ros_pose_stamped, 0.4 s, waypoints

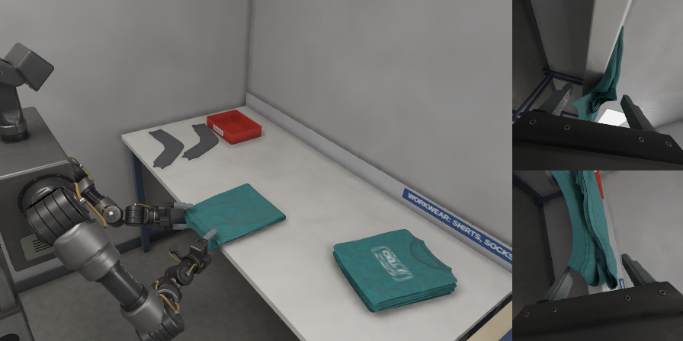R 567 -87 1, 89 45 -8, 9 0 100, 85. L 568 94 1, 89 -46 -7, 8 0 100, 89. Base. Camera -29 -1069 1046, 52 66 -53, 80 -59 6
right_pose: {position: {x: 0.5672, y: -0.0867, z: 0.0013}, orientation: {x: 0.398, y: 0.617, z: 0.584, w: 0.347}}
right_gripper: {position: 0.0846}
left_pose: {position: {x: 0.5677, y: 0.0935, z: 0.0010}, orientation: {x: 0.618, y: 0.393, z: 0.341, w: 0.589}}
left_gripper: {position: 0.0886}
base: {forward: 0.0000, left: 0.0000, turn_left: 0.000}

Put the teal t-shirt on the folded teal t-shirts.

right_pose: {position: {x: 0.5676, y: -0.0874, z: 0.0400}, orientation: {x: 0.397, y: 0.617, z: 0.584, w: 0.346}}
right_gripper: {position: 0.0604}
left_pose: {position: {x: 0.5684, y: 0.0940, z: 0.0396}, orientation: {x: 0.618, y: 0.393, z: 0.341, w: 0.589}}
left_gripper: {position: 0.0604}
base: {forward: -0.0001, left: 0.0000, turn_left: 0.000}
